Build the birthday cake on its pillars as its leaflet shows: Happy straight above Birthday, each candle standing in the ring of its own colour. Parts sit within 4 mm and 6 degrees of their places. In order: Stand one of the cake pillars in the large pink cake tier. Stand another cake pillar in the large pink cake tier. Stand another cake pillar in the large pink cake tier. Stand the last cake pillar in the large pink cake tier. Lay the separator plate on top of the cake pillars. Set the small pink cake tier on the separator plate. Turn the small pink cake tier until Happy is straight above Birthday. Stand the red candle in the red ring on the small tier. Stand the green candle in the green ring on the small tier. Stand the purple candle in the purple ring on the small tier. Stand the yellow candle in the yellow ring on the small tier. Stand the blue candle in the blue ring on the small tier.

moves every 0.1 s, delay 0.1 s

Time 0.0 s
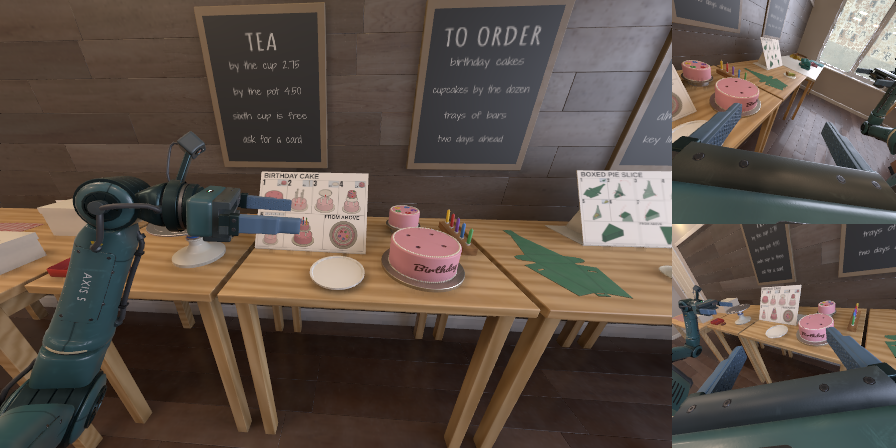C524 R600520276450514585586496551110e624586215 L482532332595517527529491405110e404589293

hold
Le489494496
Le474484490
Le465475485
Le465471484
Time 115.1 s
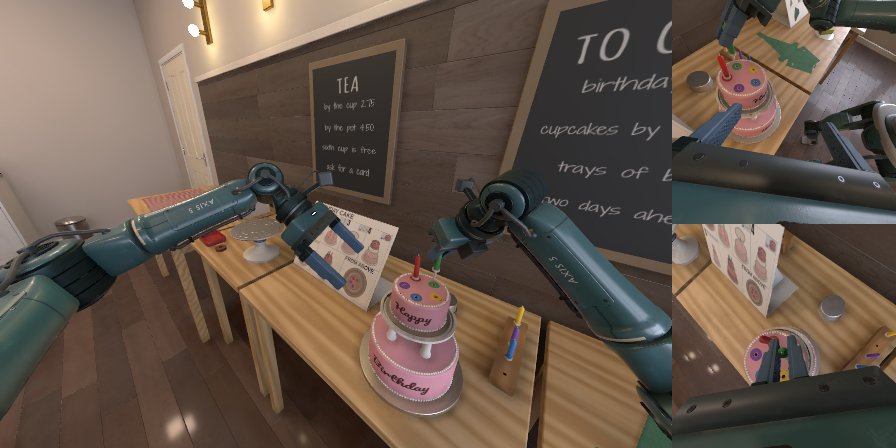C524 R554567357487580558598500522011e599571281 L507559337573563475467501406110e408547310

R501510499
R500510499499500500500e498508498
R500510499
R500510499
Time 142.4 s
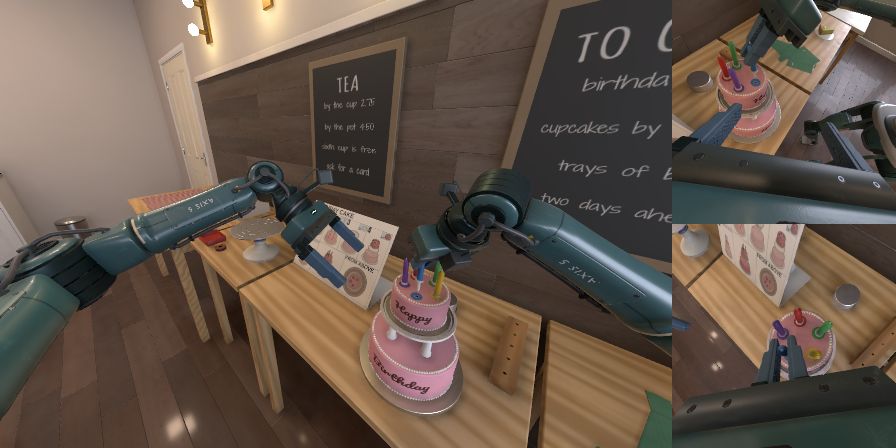C524 R541565347486581558597500522011e604558281 L507558337573563475467501406110e408547310

R499507499502500500500
R500509499502500500500
R500510499
R500510499
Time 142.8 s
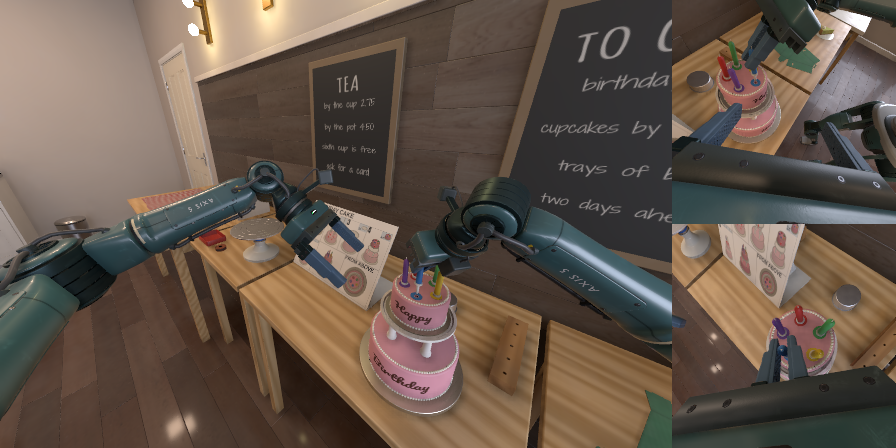C524 R541567346486579559597500522011e605560280 L507558337573563475467501406110e408547310

R500510500
R500511500
R500512500
R500508500
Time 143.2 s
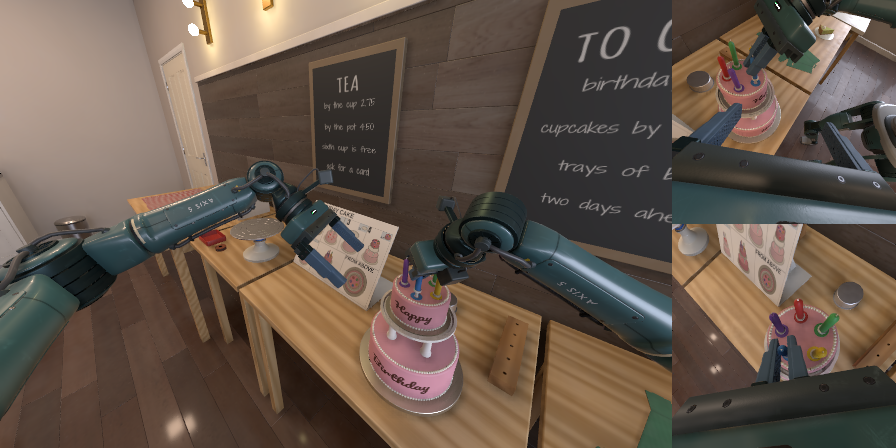C524 R541573346486579559597500522011e606563278 L507558337573563475467501406110e408547310

hold
hold
hold
R500500500501500500517
hold
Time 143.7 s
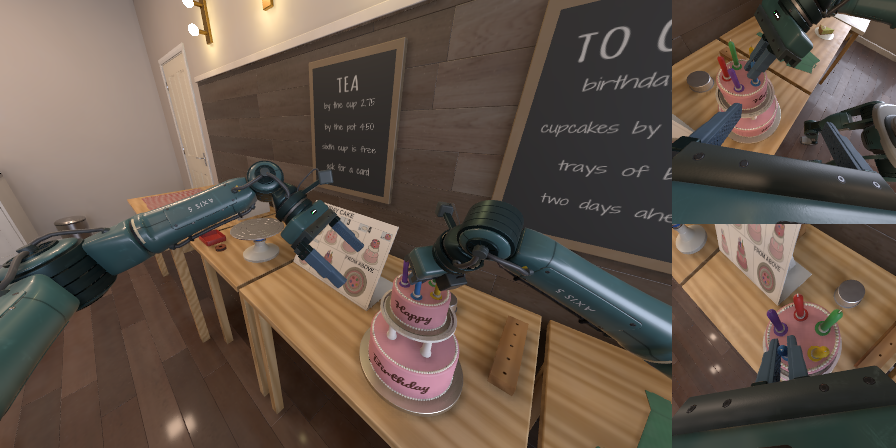C524 R541574346486579560597500522011e606564278 L507558337573563475467501406110e408547310

R500500499500500500500
hold
R500500500
hold
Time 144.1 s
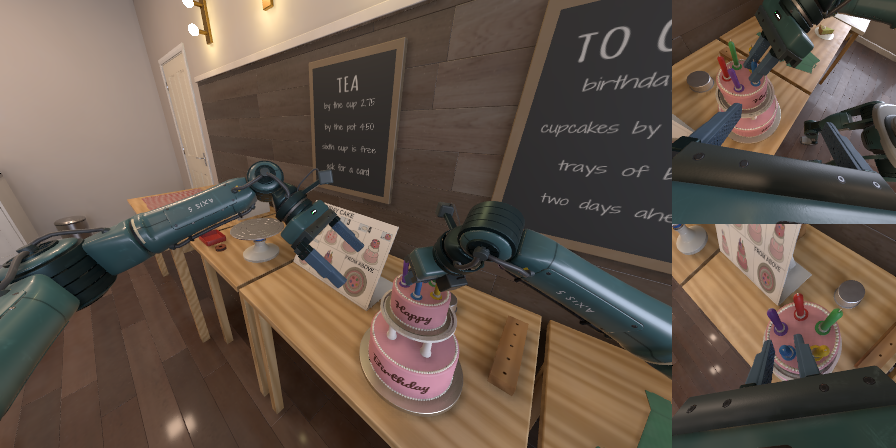C524 R541574346486579560597500522028e606564278 L507558337573563475467501406110e408547310

hold
hold
R502489492 L492497493
R504478483500500500520 L482494486
R504470473 L472491479e473494483
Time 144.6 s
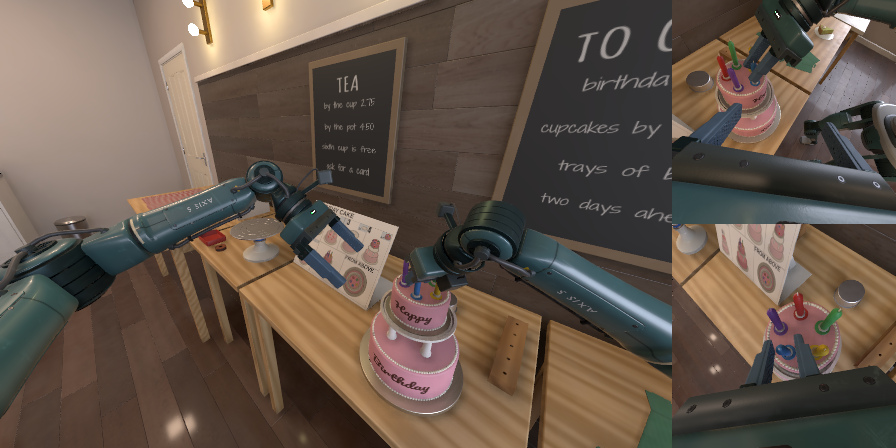C524 R541573345486579560597500522028e606563278 L506558336573563475467500406110e407547309

R504470466500500500540 L468490476
R503475458500500500540 L472491479
R501481453500500500540e514482489 L479494485
R500487458499500500540e515477488 L489497492
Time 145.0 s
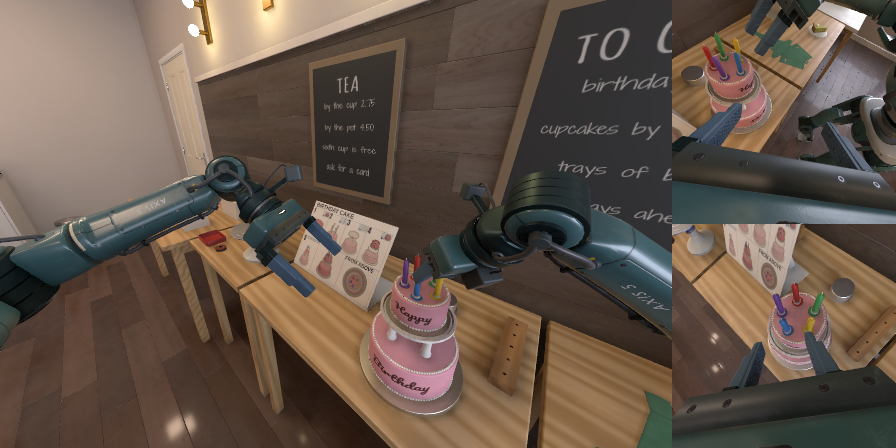C524 R543560328486578560597500523064e612556274 L493554327573563475468501405110e393545300

R500492468499500500540e513476488
R500497482499500500532e509487492
Re503494497
L500500500
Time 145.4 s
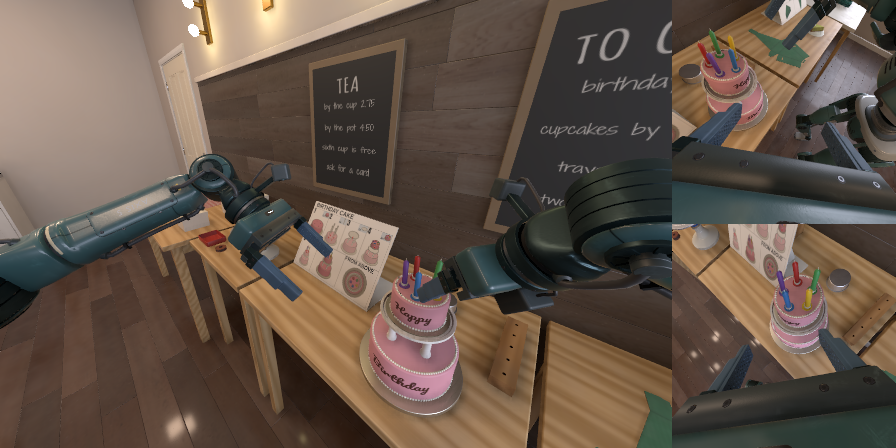C524 R543558317486579560597500522096e616550271 L491554325573563475467501405110e393546300

hold
hold
hold
hold
